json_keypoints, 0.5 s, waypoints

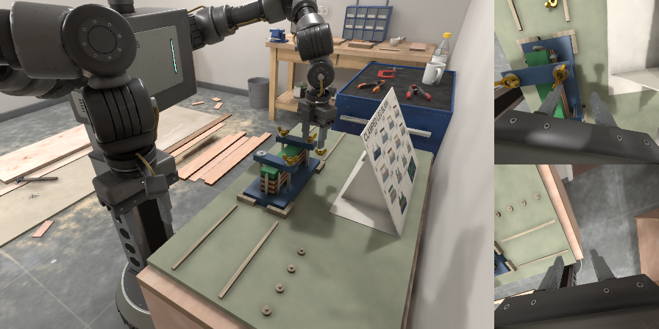R 442 -393 253, 0 0 -100, -20 -98 0, 50. L 565 160 178, 0 1 -100, 89 -46 0, 53. Base. Camera 752 -627 600, -40 74 -54, 89 46 -2
{"right": {"points": [441.8, -392.9, 373.2, 448.8, -358.4, 253.3, 434.5, -426.8, 253.2]}, "left": {"points": [564.5, 159.0, 298.0, 597.4, 143.0, 178.0, 532.3, 176.3, 178.0]}, "base": [0.0, 0.0, 0.000]}

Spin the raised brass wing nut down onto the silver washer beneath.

{"right": {"points": [440.8, -390.6, 374.9, 447.8, -355.5, 255.1, 433.6, -423.9, 254.6]}, "left": {"points": [596.9, 186.1, 297.0, 630.1, 169.5, 177.1, 564.1, 202.9, 177.0]}, "base": [-0.2, 0.0, 0.000]}
